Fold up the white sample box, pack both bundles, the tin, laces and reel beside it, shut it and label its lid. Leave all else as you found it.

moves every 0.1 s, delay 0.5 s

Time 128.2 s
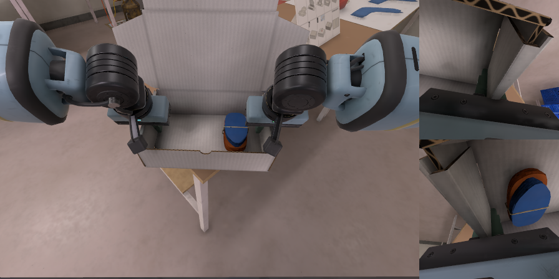C551 R534591330502593537400500505009e607538288 L466592332502593536400500504009e393527287 E500552

B494483510
B495485509
B495487508
B496489507
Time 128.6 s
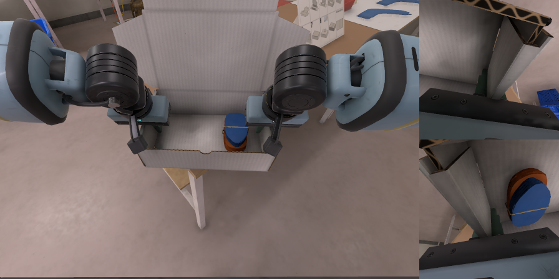C551 R534591330502593537400500505009e607538288 L466592332502593536400500504009e394527287 E500552

B496490506
B497491505
B498493504
B498495503
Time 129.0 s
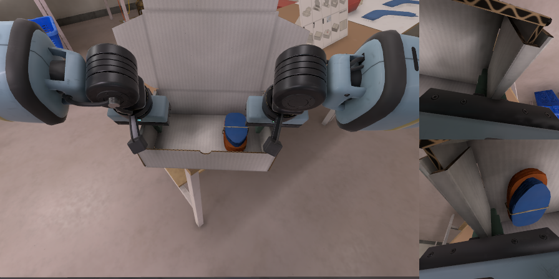C551 R534591330502593537400500505009e607538288 L466592332502593536400500504009e393527287 E500552

B499497502
B499498501
B500499501
B502497501
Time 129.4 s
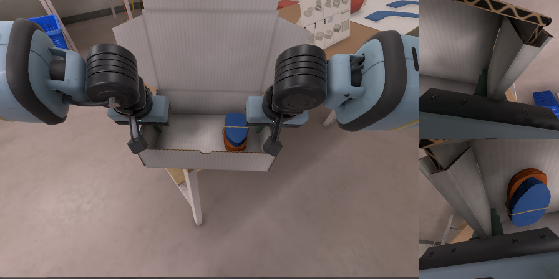C551 R534591330502593537400500505009e607538288 L466592332502593536400500504009e393528287 E500552

B505495503
B507492506
B509489508
B512486509
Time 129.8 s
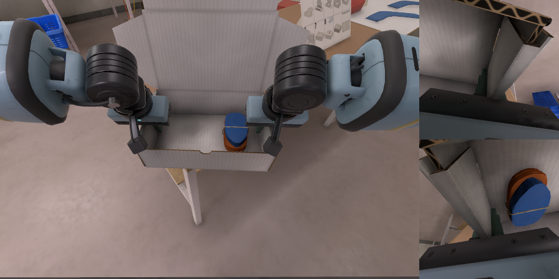C551 R534591330502593537400500505009e607538288 L466592332502593536400500504009e393527287 E500552

B514483511
B516481513
B519479515
B521476517
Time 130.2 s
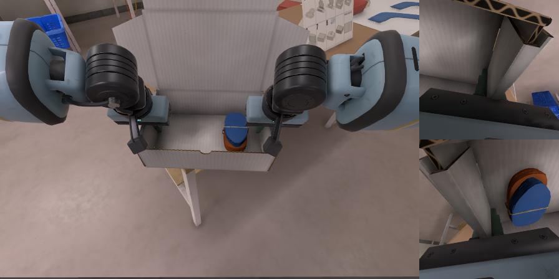C551 R534591330502593537400500505009e607538288 L466592332502593536400500504009e394527287 E500552

B523474519
B525472520
B526470521
B527468522
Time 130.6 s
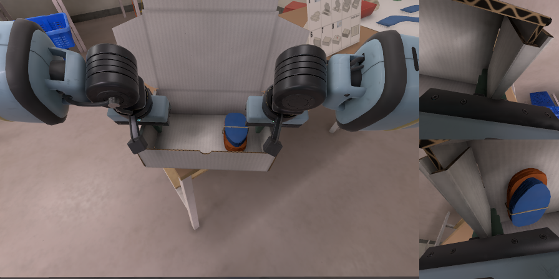C551 R534591330502593537400500505009e607538286 L466592332502593536400500504009e393528287 E500552

B529467523
B531466524
B532464525
B533463526
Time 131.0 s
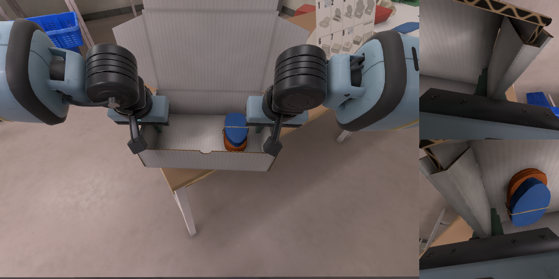C551 R534591330502593537400500505009e606538285 L466592332502593536400500504009e393527286 E500552

B533462527
B534462527
B534461527
B535461527
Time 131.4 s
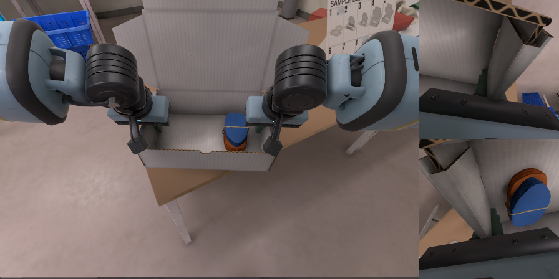C551 R534591330502593537400500505009e606538285 L466592332502593536400500504009e392527286 E500552

B535461527
B534462527
B534462527
B534462527
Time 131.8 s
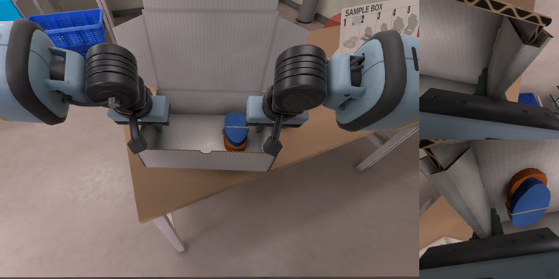C551 R534591330502593537400500505009e606538285 L466592332502593536400500504009e392527286 E500552

R500500500499501501500 B533463526
B531464525
B530466524
B529467524
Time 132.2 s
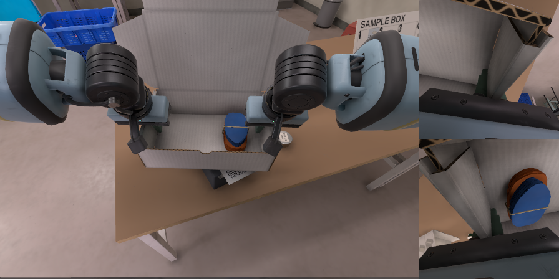C551 R534591330502593537400500505009e607538288 L466592332502593536400500504009e393527287 E500552

B528468523
B527470521
B525472519
B523474518
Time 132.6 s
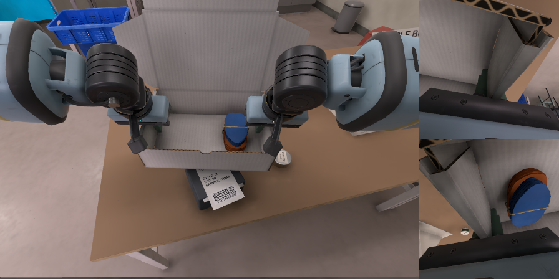C551 R534591330502593538400500505009e607538288 L466592332502593536400500504009e393527287 E500552

B520476517
B518479515
B516481513
B514484511
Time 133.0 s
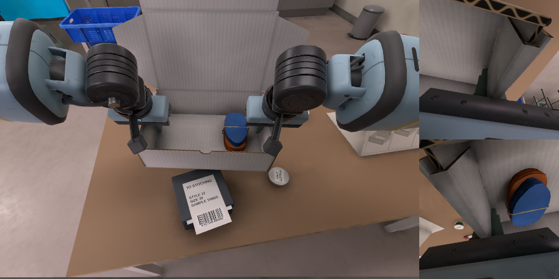C551 R534591330502593537400500505009e606538286 L466592332502593536400500504009e393527286 E500552

B512486509
B510489508
B507492506
B504495504
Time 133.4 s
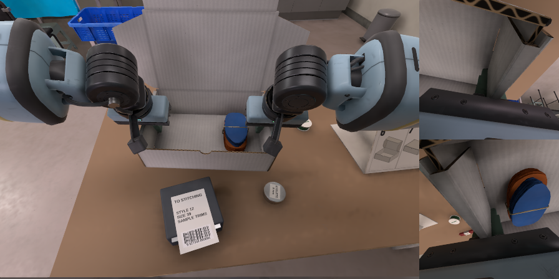C551 R534591330502593537400500505009e607538288 L466592332502593536400500504009e393527287 E500552

hold
hold
hold
hold
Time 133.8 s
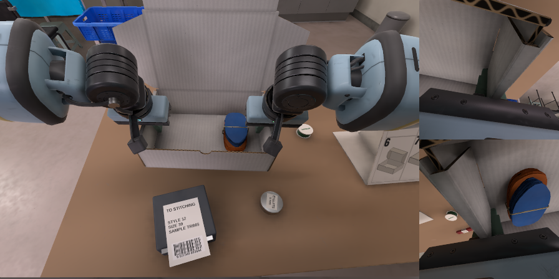C551 R534591330502593537400500505009e607538287 L466592332502593536400500504009e393527287 E500552

hold
R500500500500500501500 L500500500500500500500 B501498500
B507493502
B515485505
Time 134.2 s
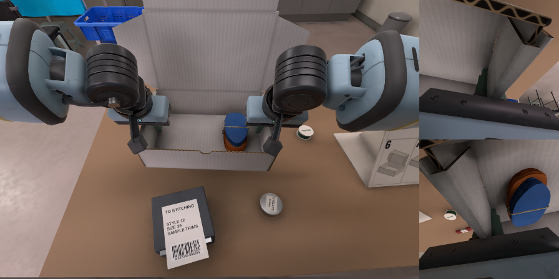C551 R534591330502593538400500505009e607538288 L466592332502593536400500504009e394527287 E500552

B521478507
B522477506
B517482505
B508491503
hold
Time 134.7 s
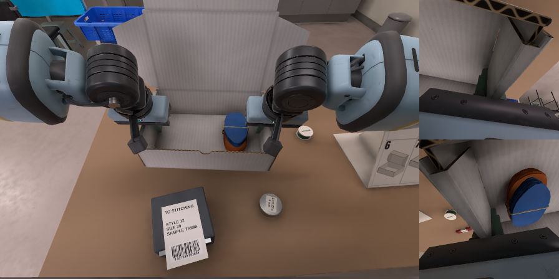C551 R534591330502593538400500505009e608539288 L466592332502593537400500504009e394528288 E500552

hold
hold
hold
hold
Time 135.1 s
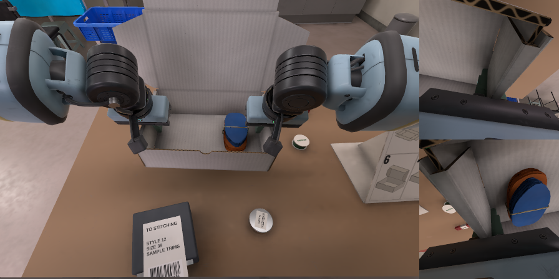C551 R534592330501593537400499505009e607538287 L466592331501593536400500504009e393527286 E500552

hold
hold
R500514500 L500514500
R500528500 L500529500
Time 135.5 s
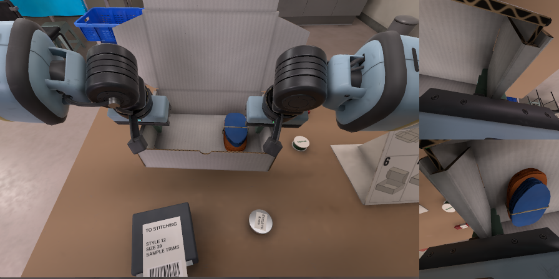C551 R534592330502593538400500505009e607538288 L466592332502593536400500504009e393527287 E500552

R500535500 L500536500
R500534501 L500534501
R500533500e497515500 L500534500
R500532500e497513500 L500532499
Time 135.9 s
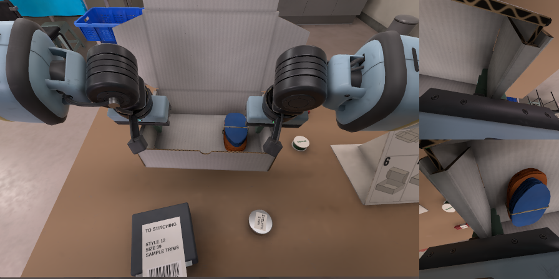C551 R534594330502593537400500505009e607540288 L466594332502593536400500504009e394529287 E500552

R500525500 L500525500
R500517500 L500518500
R500513500 L500513500
R500511500 L500511499
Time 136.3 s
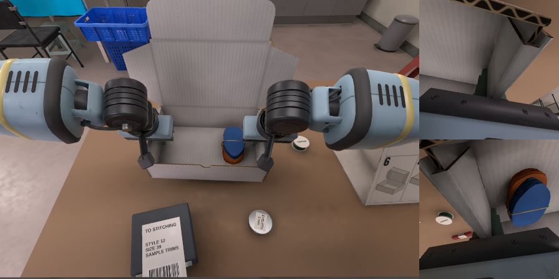C551 R534609330502593537400500505009e607547288 L466609332502593536400500504009e395537289 E500552

R500506500 L500507500
L500503500
hold
hold
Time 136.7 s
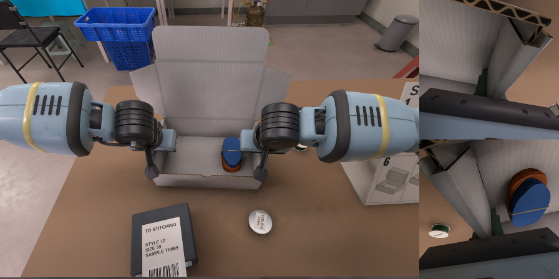C551 R534619330501593537400500505009e606552287 L466619332501593536400500504009e396542289 E500552

R500500500500500501500 L500500500500500500500
hold
hold
hold
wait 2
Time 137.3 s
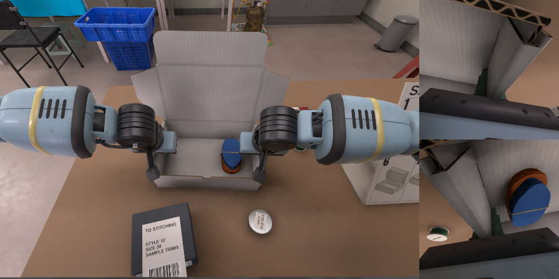C551 R534619330501593537400500505009e606553287 L466619332502593535400500504009e396542290 E500552

hold
hold
R500500500500500500518 L500500500500500500540
L500500500500500500540
L500500500500500500540
L500501500500500500540
L500502500500500500531
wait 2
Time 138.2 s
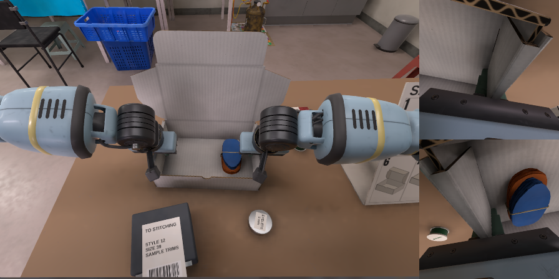C551 R534619330502593537400500505024e606552288 L466619332502593536400500504018e396542290 E500552

hold
R500498499 L500499500
R501491497 L500491498502500500500
R501480493 L500480495
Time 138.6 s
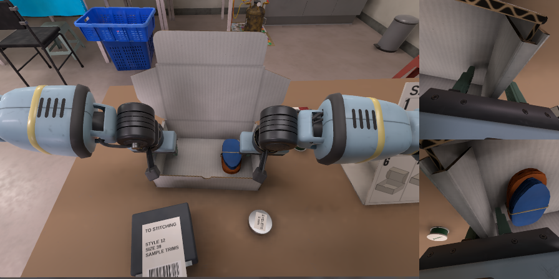C551 R534619330501593537400500505027e606553288 L466619332502594535400500504070e396542290 E500552

R501467489497500500500 L500467491498501500500
R500457485493500500500 L500457487494501501500
R499451480490500500500e502472501 L497451483490500501500
R498453473487498500500e500472501 L491450479487500501500
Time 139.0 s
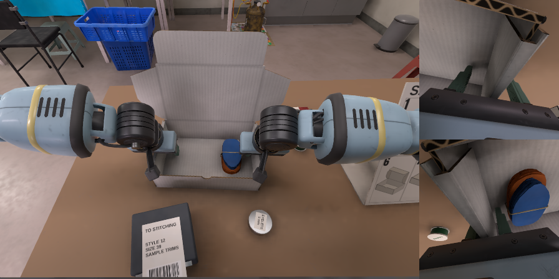C551 R534616329501593537400500505027e606552287 L466616331502593536400500504070e396542289 E500552

R496471459487494499500e503483499 L475461476487500501500
R495491447488490499500e503495498 L459475474488500501500
R494504442489488499500e501502499 L449485473489500500500
R494509441490487499500e500505500 L446489473490500500500
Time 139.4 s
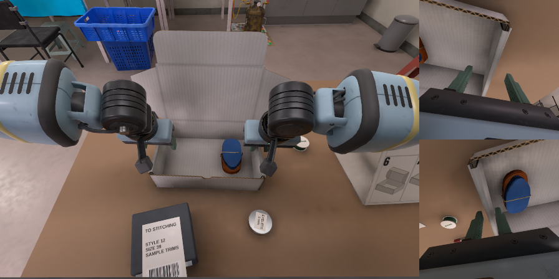C551 R534597321501596527400500504027e608543287 L465597325501596527400500505070e393532287 E500552

R495511440490487499500e495507502 L445491473490500501500
R495510445491489499500e493507504 L451492476491500501500
R497507467494493499500 L470496485494500501500
R499502489
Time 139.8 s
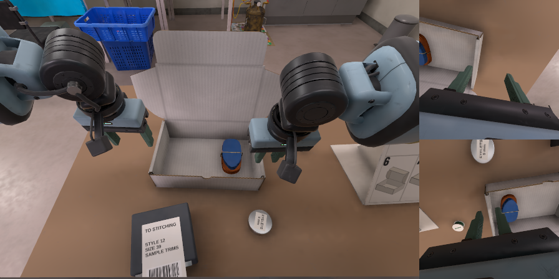C551 R532593302500599512400501492027e609539286 L450587315501599512400500505070e380527276 E500552

hold
hold
R499500500500500500540
R499500500500500500540
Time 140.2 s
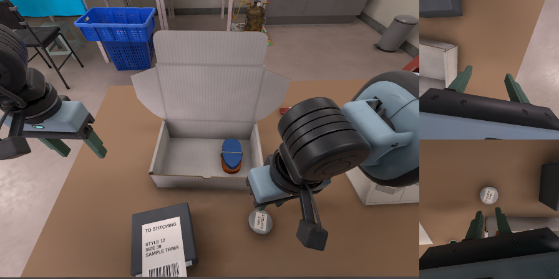C551 R531597282500600501403500477027e608542288 L432584306501600501400501505070e368528262 E500552

R500500500500500500540
R501500500500500500535
hold
hold
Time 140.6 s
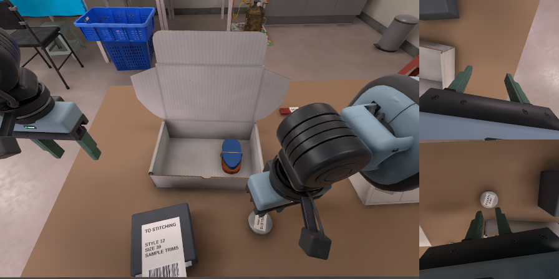C551 R531597281500600500403500476032e607542288 L431584306500600500400500505070e368528262 E500552

R500503500
R500515499
R501527498
R502533497
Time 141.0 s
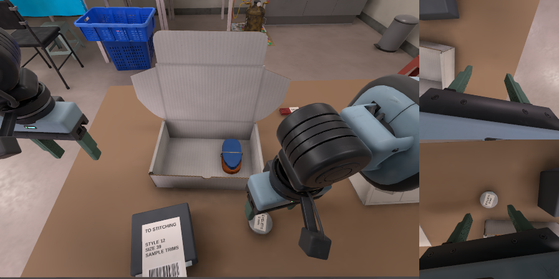C551 R531597281500600500403500476082e607542288 L431584306500600500400500505070e368528262 E500552

R502534498
R501531499
R500527499
R500522500e501511498
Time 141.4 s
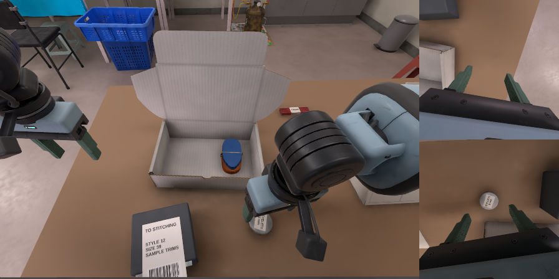C551 R531603280500600500403500476082e608546287 L431584306500600500400500505070e368528262 E500552

R500516500e500506499
R500508500
hold
hold
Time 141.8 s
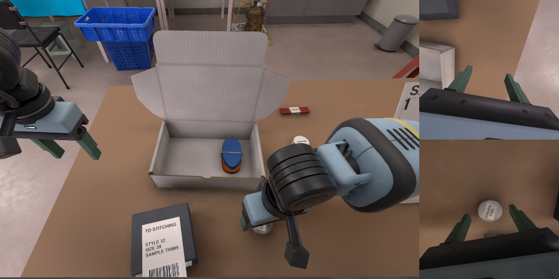C551 R531616280500600500403500476082e608554286 L431584306500600500400500505070e368528262 E500552

hold
hold
hold
R500499501
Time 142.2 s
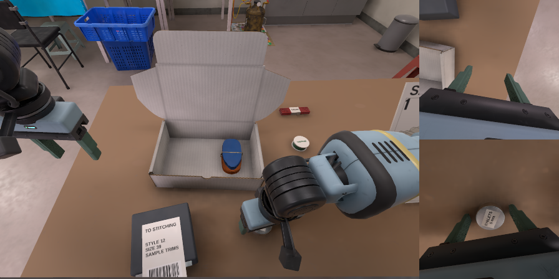C551 R531620280500600500403500476082e608556286 L431584306500600500400500505070e368528262 E500552

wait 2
R500500500500500500460
R500500500500500500460
R500500500500500500460
R500500500500500500460
R500500500500500500460
R500500500500500500490
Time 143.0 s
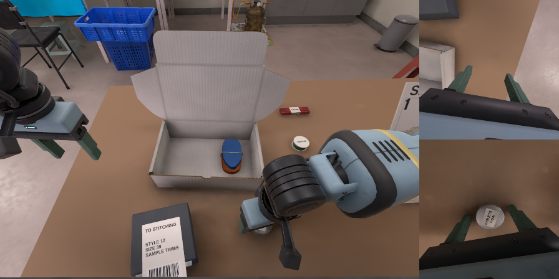C551 R531620280500600500403500476079e608556286 L431584306500600500400500505070e368528262 E500552

R500500500500500500490
R500483500500500500490
R500456499
R497440503500501500500e499464506
R493438509500502500500e494461507
R483452523499504500500e483471511
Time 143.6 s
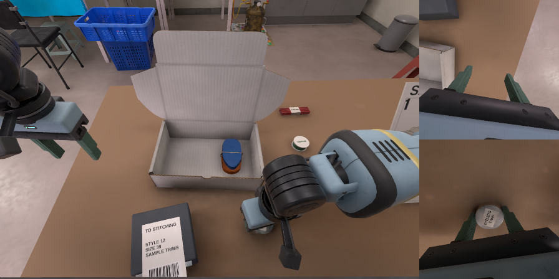C551 R531620280500600500403500476054e608556286 L431584306500600500400500505070e368528262 E500552

R472473540499506500500e472484515
R465490550499508500500e465494517
R463497554500509500500
R462502554501509500500
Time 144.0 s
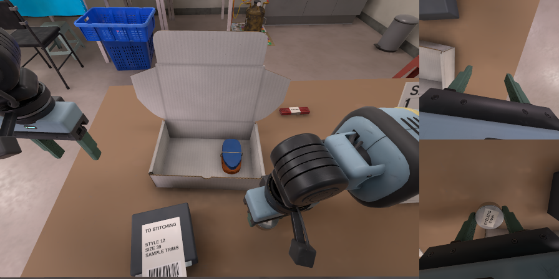C551 R530601281500600501403500477054e607543288 L431584306500600500400500505070e368528262 E500552

R462503554501509500500
R462504554501509501500
R463504554501509501500
R473503540501506500500e463498504
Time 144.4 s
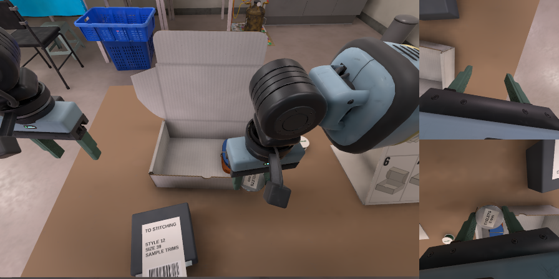C551 R518591299500600499401500487054e593538295 L431584306500600500400500505070e368528262 E500552

R488502518502503500500
hold
hold
hold
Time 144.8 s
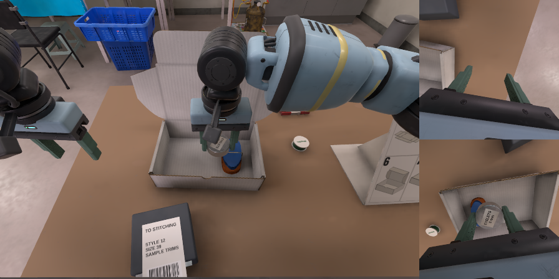C551 R500592325500600499400500502054e573540300 L431584306500600500400500505070e368528262 E500552

R499501501
R499504501
R499518501
R499533502499500500500
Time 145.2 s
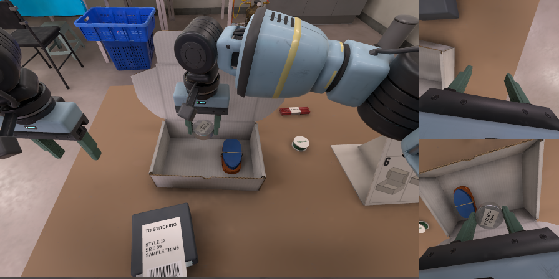C551 R497592329500600500400500505054e569539300 L431584306500600500400500505070e368528262 E500552

R500541505
R500539508
R500534508
R500529507e495512499
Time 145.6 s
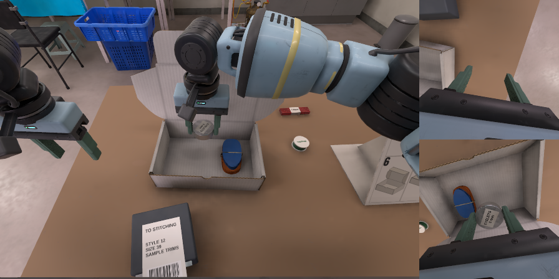C551 R497594330500600500400500505054e568541300 L431584306500600500400500505070e368528262 E500552

R500523505
R500516504
R501508502
hold
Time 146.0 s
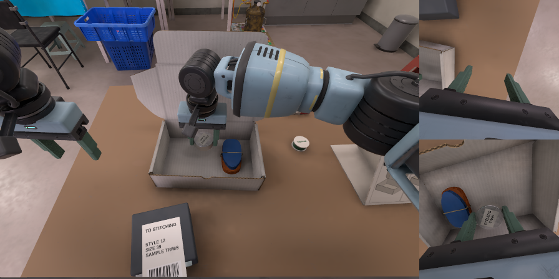C551 R497611332500600499400500505054e566550299 L431584306500600500400500505070e368528262 E500552

hold
hold
R500500500500500500516
hold
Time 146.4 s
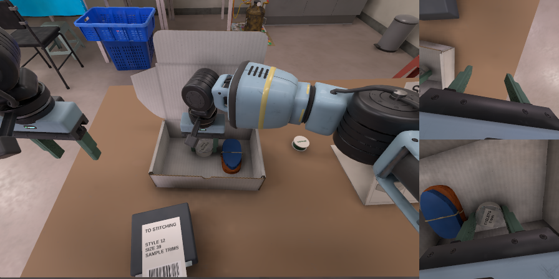C551 R497619334500600499400500505054e565553299 L431584306500600500400500505070e368528262 E500552

hold
hold
R500495499
R499478495
R500458491
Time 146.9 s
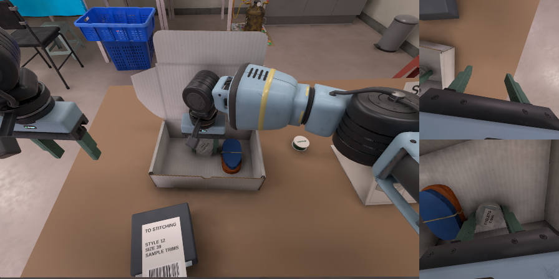C551 R497620334500600500400500505061e565553299 L431584306500600500400500505070e368528262 E500552

R502444489e511469502
R508441486e514467501
R525452480500499500500e530474498
R543468475
